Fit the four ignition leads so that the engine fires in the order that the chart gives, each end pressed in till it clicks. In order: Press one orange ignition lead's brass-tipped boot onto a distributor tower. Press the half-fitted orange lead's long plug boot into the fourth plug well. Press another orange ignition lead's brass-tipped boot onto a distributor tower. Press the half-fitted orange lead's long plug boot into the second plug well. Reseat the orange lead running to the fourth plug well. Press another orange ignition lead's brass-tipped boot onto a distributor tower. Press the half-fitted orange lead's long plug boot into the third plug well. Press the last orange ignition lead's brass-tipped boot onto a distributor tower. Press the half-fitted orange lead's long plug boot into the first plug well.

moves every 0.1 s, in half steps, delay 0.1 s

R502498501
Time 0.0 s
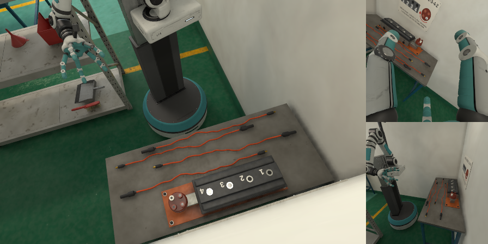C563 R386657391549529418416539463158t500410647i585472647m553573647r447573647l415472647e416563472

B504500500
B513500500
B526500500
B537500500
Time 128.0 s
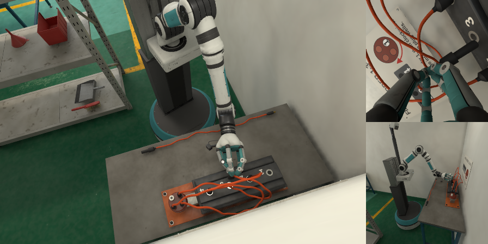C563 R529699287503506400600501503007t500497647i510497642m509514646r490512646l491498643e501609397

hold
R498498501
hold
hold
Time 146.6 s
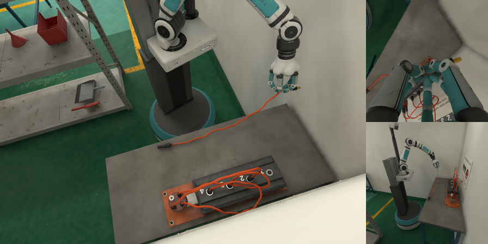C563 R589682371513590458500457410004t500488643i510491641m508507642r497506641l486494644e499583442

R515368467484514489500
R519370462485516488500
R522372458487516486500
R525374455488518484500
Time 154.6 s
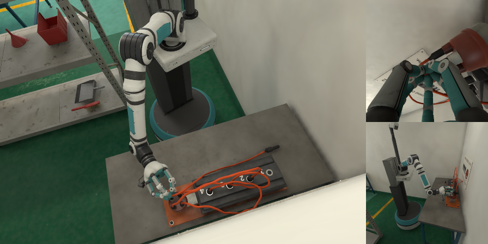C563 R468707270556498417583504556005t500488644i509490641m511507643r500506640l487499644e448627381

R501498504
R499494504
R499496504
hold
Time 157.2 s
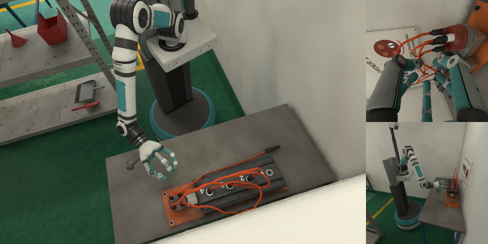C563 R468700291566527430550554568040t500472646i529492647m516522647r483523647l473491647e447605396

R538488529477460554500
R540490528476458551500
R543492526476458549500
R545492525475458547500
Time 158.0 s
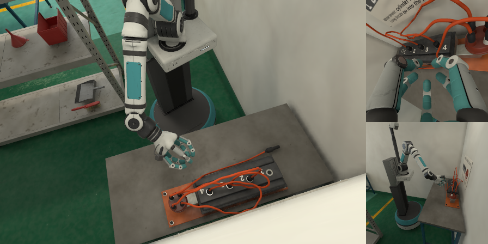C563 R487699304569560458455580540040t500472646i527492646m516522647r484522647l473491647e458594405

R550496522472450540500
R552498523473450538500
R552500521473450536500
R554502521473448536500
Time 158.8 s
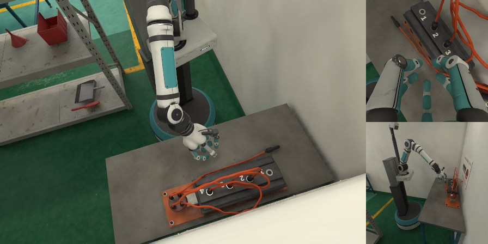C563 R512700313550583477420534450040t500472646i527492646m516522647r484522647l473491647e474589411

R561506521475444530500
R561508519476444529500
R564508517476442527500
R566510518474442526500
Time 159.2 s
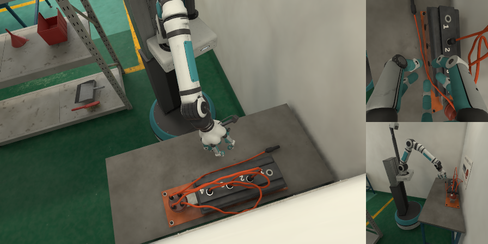C563 R523702317540589479441508419040t500472646i527492646m516522647r484522647l473491647e479589413

R566512518474442526500
R567514519477442525500
R568518517477440525500
R570522517477440525500
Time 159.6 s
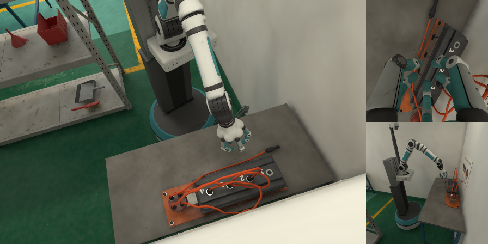C563 R538705321532592478484483403040t500472646i527492646m516522647r484522647l473491647e487590413

R574522516475440522500
R579528515475440522500
R580536512477440523500
R581548506480444519500
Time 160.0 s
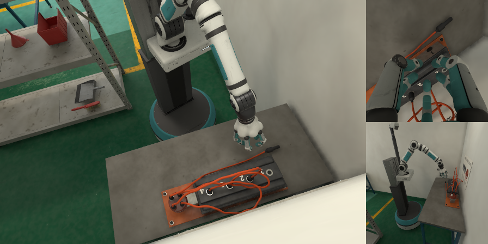C563 R555711324525593474534466412040t500472646i527492646m516522647r484522647l473491647e496594412

R576558502483450516500
R555556496488464513500
R531548492493478509500
R512526493497490503500
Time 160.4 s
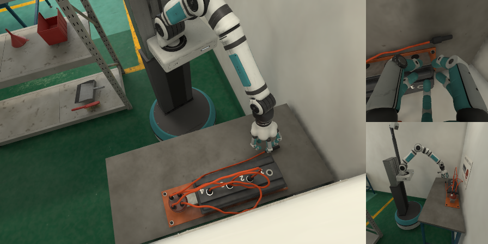C563 R572723324522593471568464436040t500472646i527492646m516522647r484522647l473491647e508603407

hold
hold
hold
R496514505506510500500
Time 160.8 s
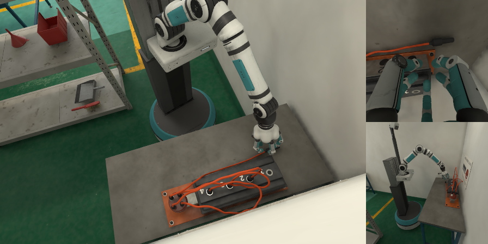C563 R573727323522593471571465440040t500472646i527492646m516522647r484522647l473491647e510606405

R497530510512522501500
R499536510516532502500
R499534510518538501500
R497536512520544503500
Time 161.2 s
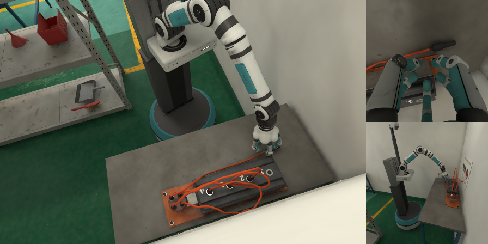C563 R573733325517596476562471427040t500472646i527492646m516522647r484522647l473491647e512610403

R495538511519548505500
R497548510517546507500
R498554508514540508500
R499548504509524505500
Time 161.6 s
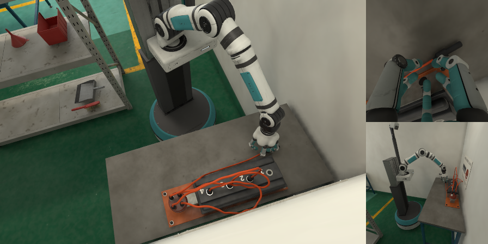C563 R573744328505599487529486405040t500472646i527492646m516522647r484522647l473491647e518622398

R498534499
R499522498
R498516499500500500500t500501500i499500500m499499500r501499500l501501500
R498508499504500501500t500502499i496501499m497496498r502497499l505502498
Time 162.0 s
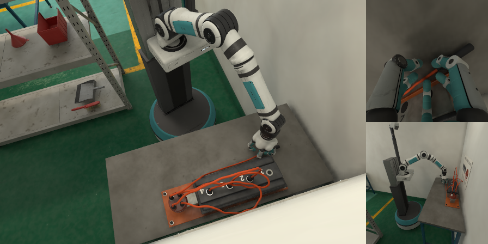C563 R573751328503599489523489403040t500472646i527492646m516522647r484522647l473491647e520626397

R498504499508500502500t500507497i490503496m493490495r506491496l511504495
R498504499510500501500t500502500i498500500m498498500r502498500l503501500
R498504501510500501500t500501500i498501499m498498499r502498499l502501499
R498502501510500503500t500509496i487504493m492489493r508489493l513504493
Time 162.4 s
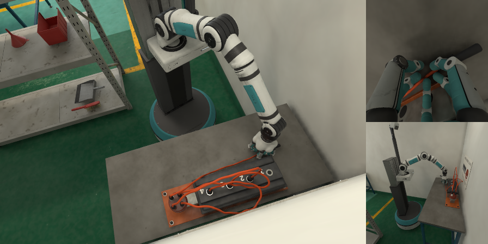C563 R573753328501600495523495403028t500476645i521493645m512517645r487517645l480494645e520630394

R498504501508500502500t500516492i479507488m487482487r513483488l521507487
Rt500521487i472509481m483476480r517476481l528509480
Rt500519488i474509480m485478480r516479480l524508481
Rt500490507i514498507m508507507r495509507l487497509
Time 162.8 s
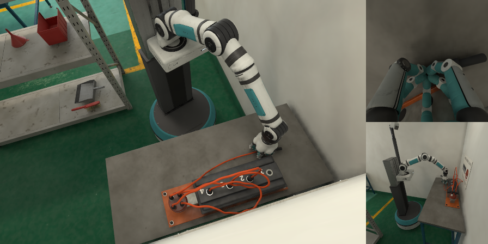C563 R573754328500600500523500403005t500488639i509495639m503508639r493507639l495497636e520632394

Rt500492508m510509508r497508508l488497511
Rt500494506r498507507
Rt500501502r500502503l492498506
Rt500511494i484505493m490486492r509488492l507503496
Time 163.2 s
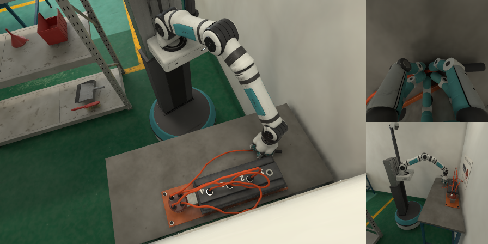C563 R573753328500600499523499403021t500481647i521493645m511515646r489515646l491496642e520632394

Rt500502500i500500501m499499500r500499500l493499504
Rt500499501i499500501m499499501r499501501
Rt500498503i500500503m501502503r498503503
Rt500503501m499498501r501498501
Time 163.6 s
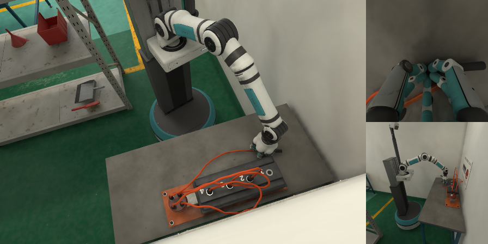C563 R573753328500600500523499403014t500484646i517494645m509512645r492512645l492497642e520632394

Rt500505500i498501501m497496500r502496500
Rt500506500i496502501m497496500r503496500
Rt500506499i496502500m497496500r503496500
Rt500506499i495502500m496495499r503495500
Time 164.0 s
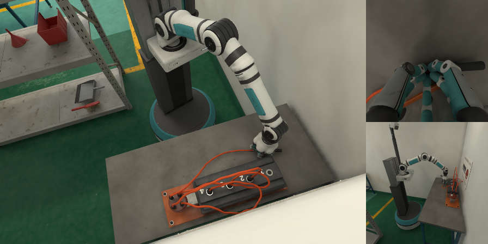C563 R573753328500600499523499403010t500488648i515494647m508511648r493510647l490496643e520632394

Rt500507499i494503499m496494499r504495499
Rt500507499i494503499m495492501r505493501
Rt500508499i498502499m495492500r506493500
Rt500510499m497495498r506492498
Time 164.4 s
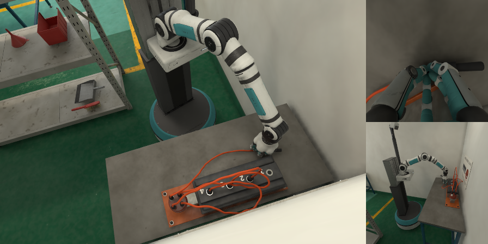C563 R574753328501600499523499403005t500491649i513494648m506509650r493508649l489496644e520632394

Rt500511497i493504496m495495495r508492495l501500500
Rt500519487i476510485m482477484r518478484l518506489
Rt500529476i462514470m472462467r526465467l532510475
Rt500534469i458515459m468456454r530459454l537512466
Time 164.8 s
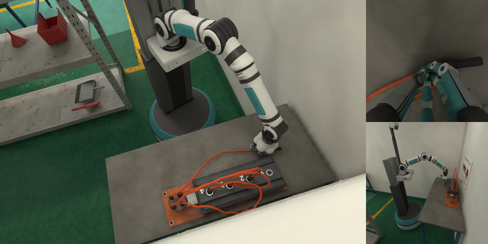C563 R574752328501600499523499403000t500496649i511494648m505507651r495504650l488496645e520632394

Rt500531473r531461455l535512468
hold
hold
hold
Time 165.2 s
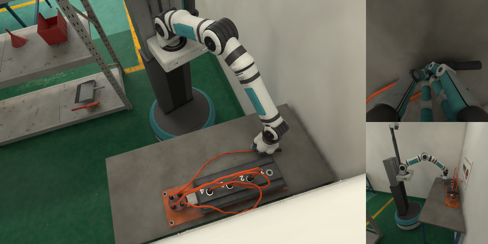C563 R574752327501600499523499403000t500497647i510494648m504505650r495503650l489495644e520632394

hold
hold
hold
hold
R498498501500500500500
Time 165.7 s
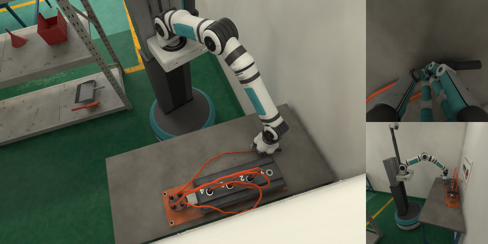C563 R574752328501600499523499403000t500497647i510494648m504505650r495503650l489495644e520632394

hold
Ri460516460
hold
hold
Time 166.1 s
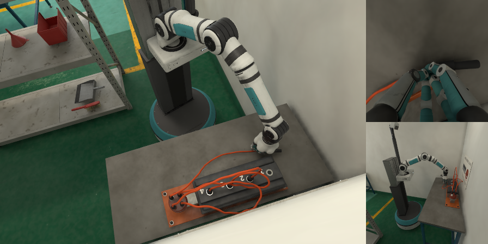C563 R574752327501600499523499403000t500497647i510494647m504505650r495503650l490495644e520632394

R498498501
hold
hold
hold
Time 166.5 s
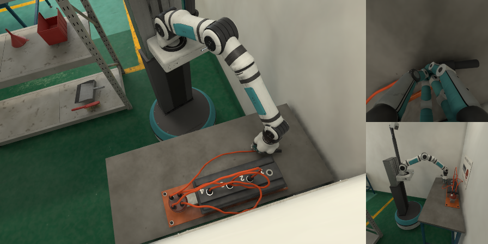C563 R574752327501600499523499403000t500497647i509494647m504505650r495503650l490495644e520632394

Rt500529476i462515463m471461458r530463458l532512471
Rt500514487i475511478m481475476r520477477l520508484
Rt500494497i498504494m498497492r504499492l501502498
Rt500484501i510500499m509513498r492514498l491498502
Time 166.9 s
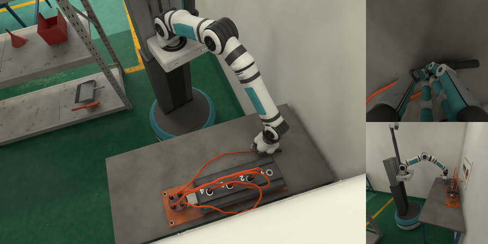C563 R574752328501600499523499403000t500497646i510494647m504505650r494504650l489495644e520632394

Rt500484501i511500499m511517498r491516499
Rt500486503i511501500m509514497r494511499
Ri509500501m503506499
Ri508500502m500500499r500501499l497500501
